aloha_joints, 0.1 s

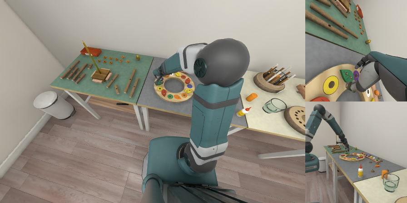R joints -18 21 116 6 -25, 572 169 51, 13 -22 -97, 79 61 -4, 31, tips 15 15 124, 15 79 125, 7 43 74. Torso joints 484. Base. Camera 9 178 642, 53 4 -85, 7 -100 0
[-0.320, 0.363, 2.022, 0.102, -0.431, 0.32, 0.015, 0.015, 0.124, 0.015, 0.079, 0.125, 0.007, 0.043, 0.074, 0.484, 0.000, 0.000, 0.000]

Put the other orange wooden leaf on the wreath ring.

[-0.321, 0.365, 2.023, 0.099, -0.430, 0.33, 0.015, 0.015, 0.124, 0.016, 0.079, 0.125, 0.007, 0.043, 0.074, 0.508, 0.000, 0.000, 0.000]
